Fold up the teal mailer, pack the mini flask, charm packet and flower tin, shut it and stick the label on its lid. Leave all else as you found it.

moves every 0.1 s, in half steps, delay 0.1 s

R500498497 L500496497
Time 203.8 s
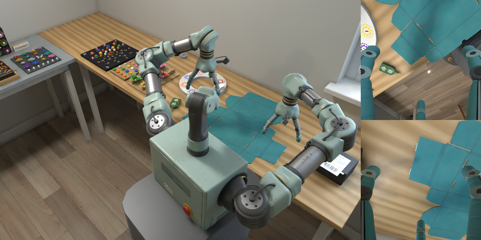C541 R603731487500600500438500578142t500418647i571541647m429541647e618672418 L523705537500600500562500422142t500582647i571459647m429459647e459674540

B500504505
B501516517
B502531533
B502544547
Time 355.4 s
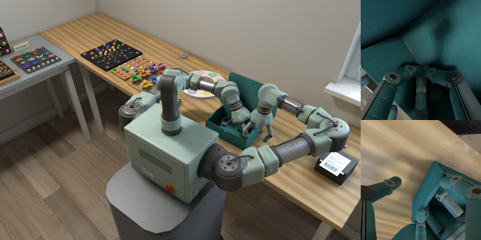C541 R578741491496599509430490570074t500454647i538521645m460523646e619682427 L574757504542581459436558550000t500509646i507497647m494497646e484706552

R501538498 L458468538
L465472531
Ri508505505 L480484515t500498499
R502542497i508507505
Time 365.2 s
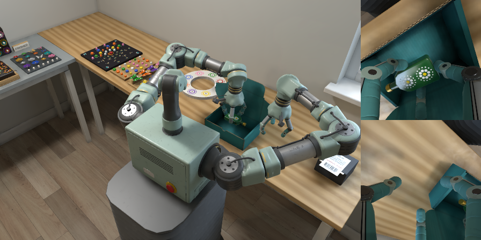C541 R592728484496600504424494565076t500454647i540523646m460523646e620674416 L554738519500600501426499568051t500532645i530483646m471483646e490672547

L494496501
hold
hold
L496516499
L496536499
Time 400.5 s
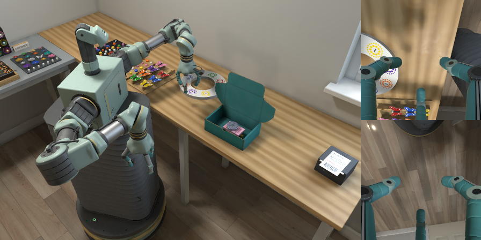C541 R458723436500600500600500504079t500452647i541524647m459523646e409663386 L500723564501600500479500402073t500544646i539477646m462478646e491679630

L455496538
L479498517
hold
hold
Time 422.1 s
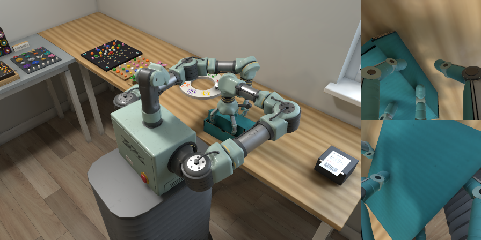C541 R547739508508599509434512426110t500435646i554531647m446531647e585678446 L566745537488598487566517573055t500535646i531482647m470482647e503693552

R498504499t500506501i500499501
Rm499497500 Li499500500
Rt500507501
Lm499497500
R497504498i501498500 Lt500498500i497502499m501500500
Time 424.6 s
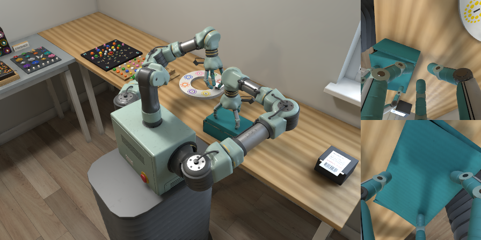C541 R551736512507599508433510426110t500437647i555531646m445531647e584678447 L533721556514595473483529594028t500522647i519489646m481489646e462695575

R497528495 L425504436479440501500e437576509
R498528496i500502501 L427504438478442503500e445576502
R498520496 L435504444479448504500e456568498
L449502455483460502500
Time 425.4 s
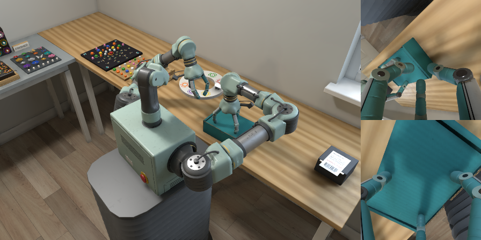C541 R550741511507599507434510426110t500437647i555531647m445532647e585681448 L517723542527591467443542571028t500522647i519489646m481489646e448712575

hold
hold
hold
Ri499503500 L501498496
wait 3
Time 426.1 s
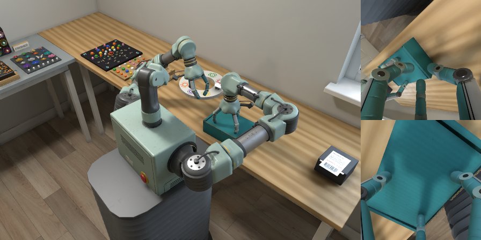C541 R550741511507600507434510426110t500437647i555531646m445532646e585681448 L517723542527590467443543571028t500522647i519489646m481489646e448712575

R510460487506498499500t500502500i497501500m503498500
R524422476514494498500t500511500i490495500m510494500
R554406451535480494500t500511500i490493500m511494500
R580428423553466491500t500509500i490493500m511494500
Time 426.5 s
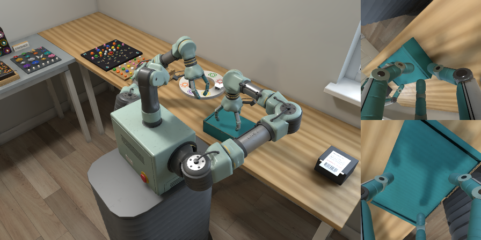C541 R553734509507599512435513425097t500444647i549529646m451528646e586678445 L517723542527590467443543571028t500522647i519489646m481489646e448712575

R605458402567456486500i490493500m511494500e578610287
R618472394570454481500t500504500i490494500m510494500
R619480393571458477500t500505500i490494500m510494500
R616482398569462473500t500510500i490494500m510494500
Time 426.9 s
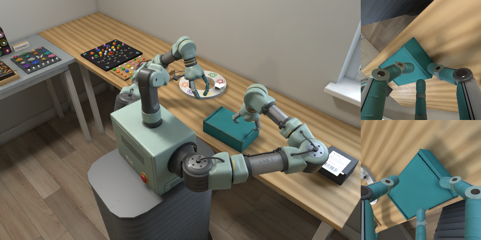C541 R573725493506584555461552424070t500452647i535520647m465520647e599697401 L517723542527591467443542571028t500522647i519489646m481489646e448712575

R608484404563466471500t500512500i490494500m510494500
R600484411557472469500t500512500i490494500m510494500
R593486420553476471500t500513500i494497500m504498500 L498498499
R579488432547482473500t500513500i496498500m505498500
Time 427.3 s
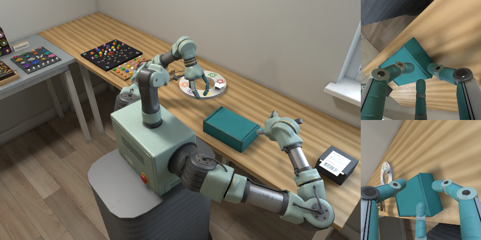C541 R589722479506561579482579441045t500465647i525514647m476514647e592711371 L517723542527591467443543571028t500522647i519489646m481489646e448712575

R563488445539486477500t500503499i496498499m505497499e445518408
R541490464526490483500t500501500i499500500m501499500e464518449
Rt500506498i494497498m505497498e482518478
R507498495505498497500t500515495i486492493m514492493
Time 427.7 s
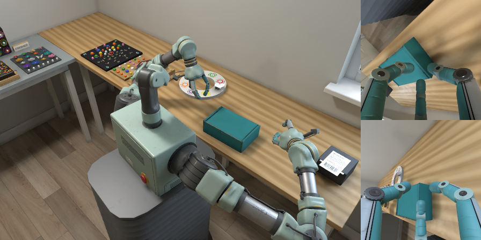C541 R599720471505542591497591458035t500473647i522513646m479512646e582714352 L517723542527591467443542571028t500522647i519489646m481489646e448712575

Rt500501500i501500500m500500501
Rt500496502i504502503
hold
hold
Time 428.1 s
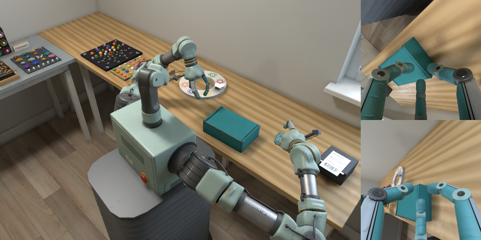C541 R600720470505541591497591459030t500476646i520512646m481511647e581715351 L517723542527591467443542571028t500522647i519489646m481489646e448712575

hold
R494498501
hold
hold
hold
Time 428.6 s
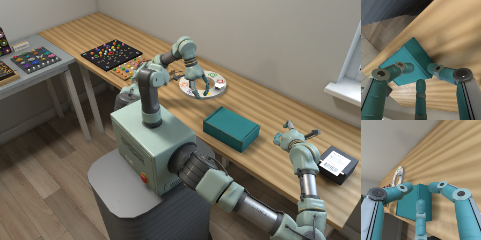C541 R599720471505541591498591459031t500476647i520512647m480512647e581715351 L517723542527591467443542571028t500522647i519489646m481489646e448712575

R531506483492520501500
R564516467485540503500
R588524447480556502500
R591528439484558500500
R585528434488556499500
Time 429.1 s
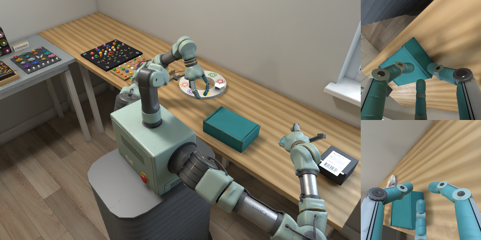C541 R609723466520547586488588454031t500476647i520512647m480512647e580713349 L517723542527591467443542571028t500522647i519489646m481489646e448712575

R579530432494554495500
R570530430496552492500
R563530430501548488500
R553530432505542487500
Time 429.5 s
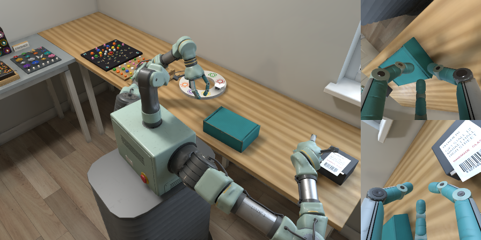C541 R625730453550551570474586456031t500476647i520512647m480512647e577710343 L517723542527591467443542571028t500522647i519489646m481489646e448712575

R545530436510536485500
R536530442512530481500
R528530445515526481500
R516532454518520481500
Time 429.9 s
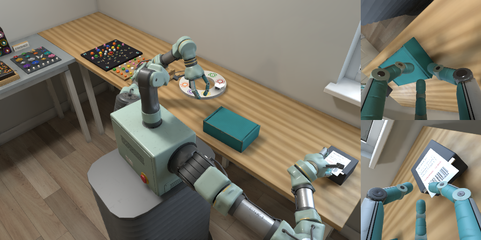C541 R634735441569541560474591467031t500476647i520512647m480512647e572708338 L517723542527591467443542571028t500522647i519489646m481489646e448712575

R505530461520514480500e479508478
R493532467522506482500e478512480
R484530472522500482500
R473532479522492484500
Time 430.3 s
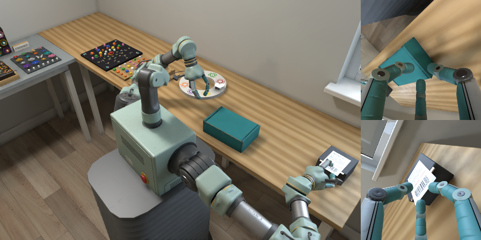C541 R636740435576528558481596479031t500476647i520512647m480512647e570708335 L517723542527591467443542571028t500522647i519489646m481489646e448712575

R465530486521488489500
R469520491515488494500
R481508495
hold
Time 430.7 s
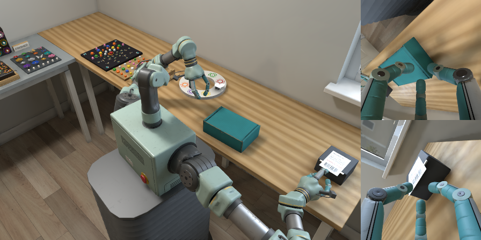C541 R631745433574515565489599490031t500476647i520512647m480512647e566710332 L517723542527591467443542571028t500522647i519489646m481489646e448712575

hold
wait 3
R498496496
hold
hold
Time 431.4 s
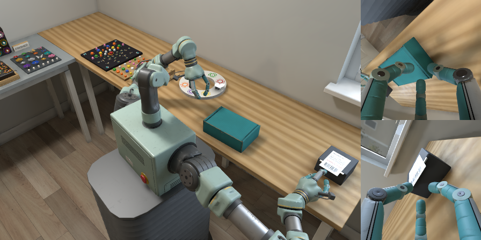C541 R630745433574514566489599491031t500476647i520512647m480512647e566710332 L517723542527591467443542571028t500522647i519489646m481489646e448712575

hold
R520496516t500504500i496497500m504498500
R541496535t500505500i495497500m505497500
R551496545t500505500i495497500m505497500
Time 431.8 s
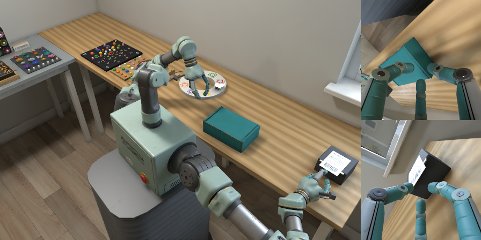C541 R632745434574515565489599490027t500478647i519511647m481511647e566710332 L517723542527591467443542571028t500522647i519489646m481489646e448712575

R542496540t500505500i495497500m505497500
R526496525t500505500i495497500m505497500
R510494513t500505500i495497499m505497499
R502492504t500505500i494497499m506497499
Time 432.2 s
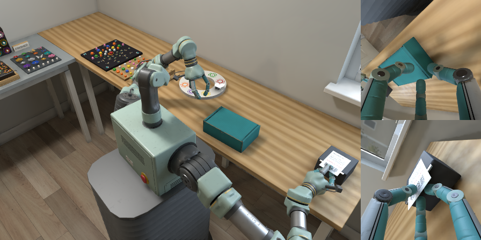C541 R640745440574514566489599491014t500485647i513507647m487507647e568721338 L518723542527591467443542571028t500522647i519489646m481489646e448712575

R498492499t500505500i495497500m505497500
Rt500505500i496498500m504498500
Rt500505500i495497500m504497500
Rt500503499i496498498m504498498
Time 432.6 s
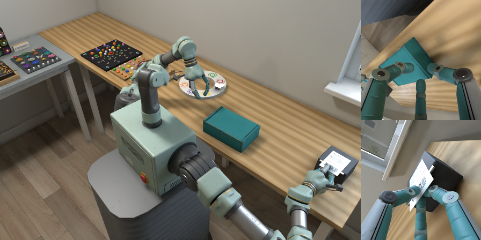C541 R640744440574514566489599490002t500490647i507504647m493504647e569721338 L517723542527591467443542571028t500522647i519489646m481489646e448712575

R498496499t500508495i489493493m511493493
Rt500514491i482490487m518489487
Rt500516490i481489485m519489485
Rt500516491i481489486m519489486
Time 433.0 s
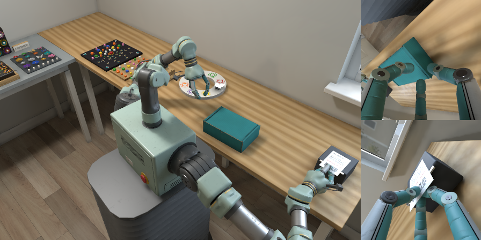C541 R640744441574514566489599490000t500491646i506503646m494503646e569721339 L517723542527591467443542571028t500522647i519489646m481489646e448712575

hold
R492496494
R487492490
R483490486
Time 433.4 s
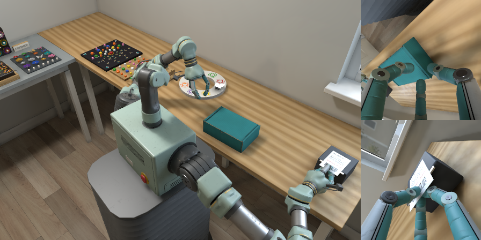C541 R640744441574514566489599490000t500491646i505503646m494503646e569721339 L517723542527591467443542571028t500522647i519489646m481489646e448712575

R480488484
R472482478
R473478476
R471474472
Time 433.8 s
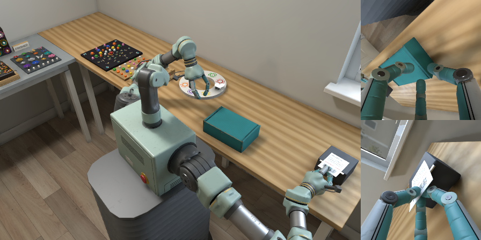C541 R637742438574514566489599490000t500492646i505503646m495503646e568717336 L517722541527591467443542571028t500522647i519489646m481489646e448712575

R471470472
R470460474499500502500
R470450479496500505500
R472440481494500508500
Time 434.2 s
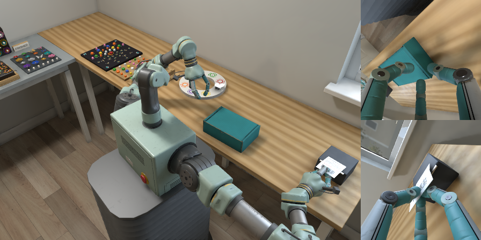C541 R632737433574515566489599490000t500492646i505503646m495503646e568702333 L517723542527591467443542571028t500522647i519489646m481489646e448712575

R475436480493500509500
R476418479491500511500
R480406480490500510500e463342532
R485422486492502507500e468380528
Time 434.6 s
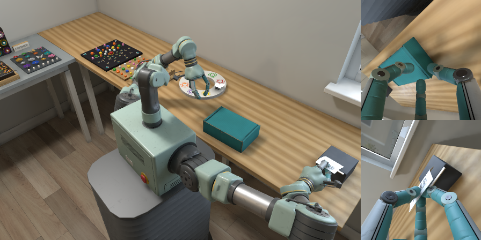C541 R628726430572522565483597485000t500492646i505503646m495503646e570672339 L517723542527591467443542571028t500522647i519489646m481489646e448712575

Re482438516
hold
hold
R500498497
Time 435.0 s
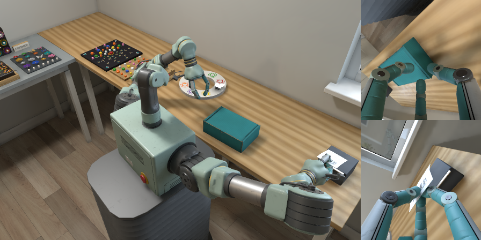C541 R627719429573526564481597483000t500492646i505503646m495503646e565657342 L517723542527591467443542571028t500522647i519489646m481489646e448712575

R497496498500500500500
Re498518486
R497496500e495536473
Re494552465
